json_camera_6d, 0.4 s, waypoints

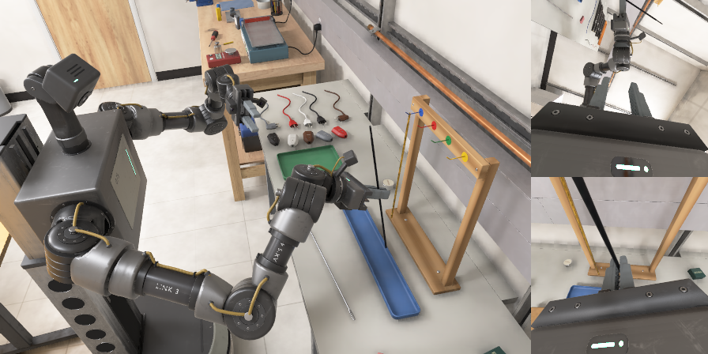R 278 38 895, 92 10 37, 30 41 -86, 4. L -30 -153 1035, 40 60 -69, 10 -78 -62, 35. Camera 1656, -8 -77 -64
{"right": {"position": [0.278, 0.038, 0.895], "rotation": [0.235, -0.908, -0.346, 0.302, 0.407, -0.862], "gripper": 0.004}, "left": {"position": [-0.030, -0.153, 1.035], "rotation": [0.911, -0.175, 0.373, 0.102, -0.781, -0.616], "gripper": 0.035}}

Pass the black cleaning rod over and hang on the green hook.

{"right": {"position": [0.326, 0.059, 0.886], "rotation": [0.413, -0.758, -0.505, 0.169, 0.609, -0.775], "gripper": 0.000}, "left": {"position": [-0.030, -0.152, 1.034], "rotation": [0.911, -0.175, 0.372, 0.101, -0.781, -0.616], "gripper": 0.035}}
